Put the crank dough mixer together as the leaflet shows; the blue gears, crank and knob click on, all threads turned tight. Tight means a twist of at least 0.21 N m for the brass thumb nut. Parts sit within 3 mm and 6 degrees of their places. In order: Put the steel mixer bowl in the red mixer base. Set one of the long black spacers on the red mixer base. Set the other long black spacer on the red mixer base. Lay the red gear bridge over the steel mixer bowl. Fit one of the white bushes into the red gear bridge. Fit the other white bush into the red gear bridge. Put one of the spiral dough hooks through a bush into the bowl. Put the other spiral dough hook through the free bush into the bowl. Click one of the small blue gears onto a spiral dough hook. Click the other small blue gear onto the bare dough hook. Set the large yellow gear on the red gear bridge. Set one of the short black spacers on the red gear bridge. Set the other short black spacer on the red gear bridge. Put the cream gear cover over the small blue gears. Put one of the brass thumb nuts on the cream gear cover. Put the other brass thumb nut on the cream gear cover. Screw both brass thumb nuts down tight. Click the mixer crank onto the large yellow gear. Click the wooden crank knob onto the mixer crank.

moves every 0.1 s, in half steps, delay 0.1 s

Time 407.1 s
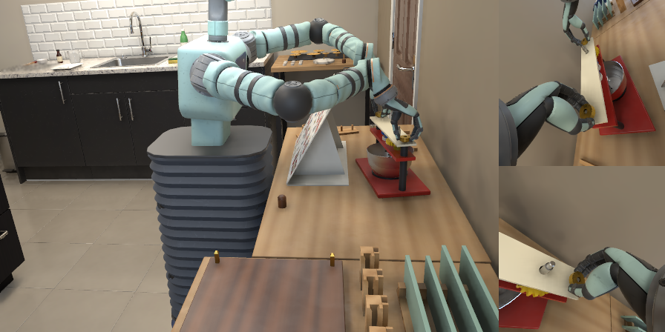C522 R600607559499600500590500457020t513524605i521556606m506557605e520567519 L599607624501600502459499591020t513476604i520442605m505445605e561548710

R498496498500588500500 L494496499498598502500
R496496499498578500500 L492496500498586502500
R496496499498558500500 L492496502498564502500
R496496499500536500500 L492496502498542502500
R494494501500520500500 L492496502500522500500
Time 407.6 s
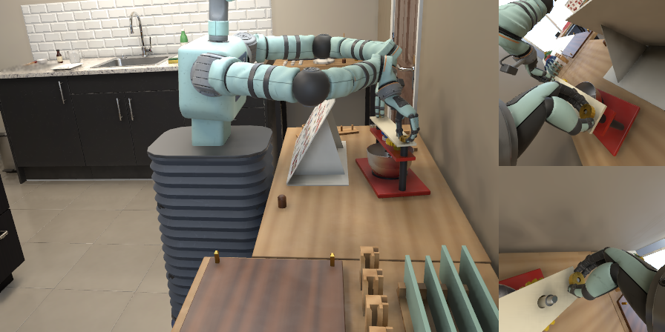C522 R600607559499600500542500409020t514523605i521555606m506556605e531561531 L600607623500600500534500594020t512476603i520442606m505444605e563561701

L493496504500508500500
R494496501
L493496504
R495494503 L495496503500500500500
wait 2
L495496503t503494499
hold
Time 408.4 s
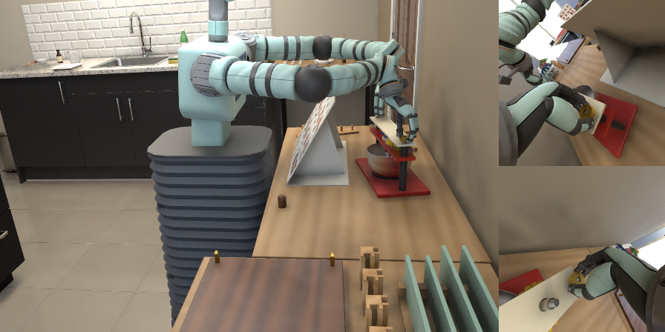C522 R600607559499600500537500407020t514523605i521555606m506557605e533560534 L600607623501600499540500592020t512476604i520443605m505444604e563562699

L495496503500500500500
R496496503500500500500
hold
hold
R494496501500494498500t500507498i499497499m500497499 L495496503500494502500t502496499i499504499m500503499
R494496499502486498500t500501500i500499500m500499500 L493496504503486504500t500499500i500501500m500501500
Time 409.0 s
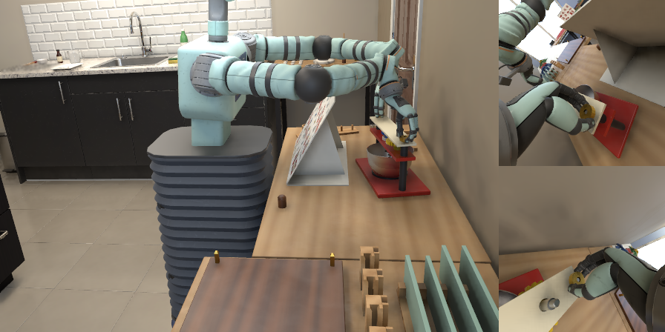C522 R600607559499600499537500407020t514523605i521555606m506557605e533560534 L600607623502600499540500592020t513476604i520443605m505445604e563562699

R496496499502474500500t500499500i500501500m500501500 L491496504503470504500t500501500i500499500m500499500
R496496501500458500500t499499500i500502500m500502500 L493496504500452502500t500502500i500498500m500499500
R494496501500436500500t499498500i500502500m500503500 L495498503500428500500t501502500i500498500m500498500
R496496501500418500500t499498500i500503500m500503500 L496498503500410500500t501503500i500497500m500498500
R498498500502412500500t499494500i500507500m500506500 L496496501500402500500t500505500i500495499m500496499
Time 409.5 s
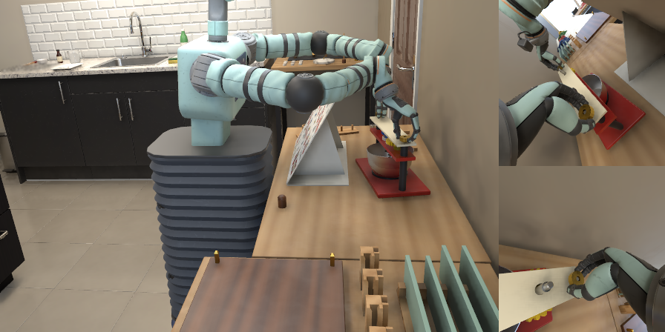C522 R599607559499600499571500430025t514521605i521558606m506559605e527564527 L599607624501600501495499600026t512478604i520440606m506440605e562559707

R498498500502410500500i499507499m500504500 L498498500498398502500t500505500m500496499
R498496500502408500500i499505500 L498498500498398500500i500498500
R500496500502408498500i499501500 L498496500500400500500m500499500e502448459
R500496500502408498500i500499500 L498496498500398500500m500500501
R498496498500406500500 L498496498500394498500t500501501i500501500
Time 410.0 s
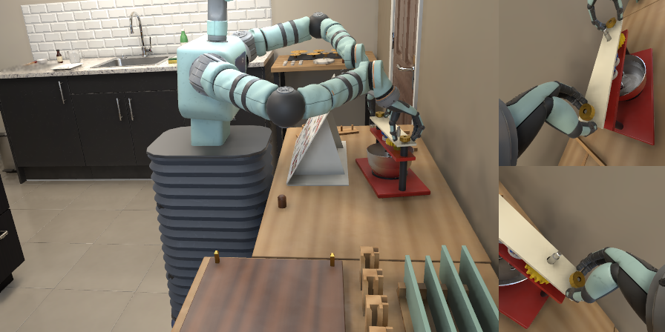C522 R599607559499600499600501507036t513515605i520565606m506563605e515569516 L599607624499600500416499554035t512483604i520436605m506436604e561543707

R498496498500404500500 L500496500502392498500
R500496502502406500500i500499500 L500496502502394500500
R500496502502414498500 L498496502502404500500
R498496502502424498500 L496496503502416500500
R497496505502444500500 L496496503502438500500
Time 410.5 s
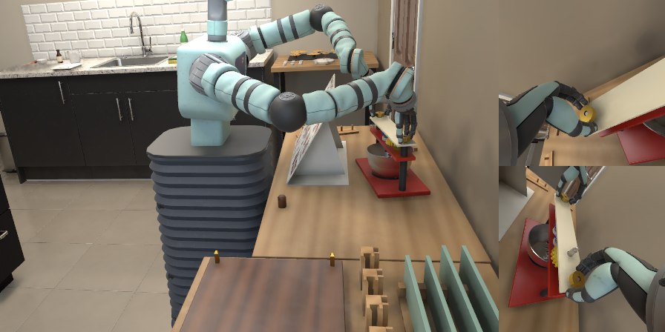C522 R600607558500600500560500580035t513515605i520563605m506563605e517573518 L599607623499600499407499463035t512484605i520437605m506437605e561535684

R497496505500466500500 L496496501502462500500
R497494505498484498500 L496496501500480500500
L496496503
R498496502500500500500
hold
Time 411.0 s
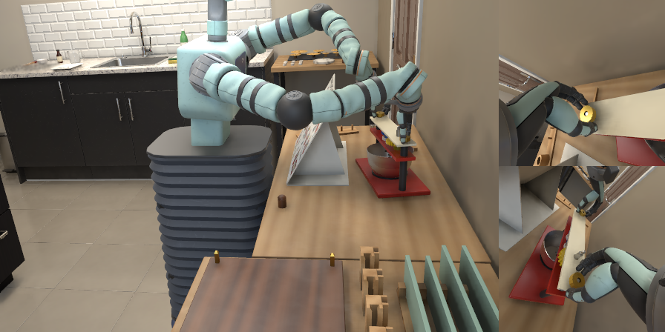C522 R599607559501600500540500592035t513515605i520563605m506563605e522573522 L599607623500600500420500440035t512484605i520437605m506437605e559533674

hold
Rt499503500i500498500m500498500 L498498502500502500500t500497500i500502500m500502500
R496496503500502500500t499506500i500495500m500495500 L496498503500504500500t500494500i500505500m500505500
R496496503500506500500i500495500m500495500 L496498503500506500500t500494500i500505500m500505500
R496496503498510500500t500506500i500495500m500494500 L498496502500510500500t500494500i500505500m500505500
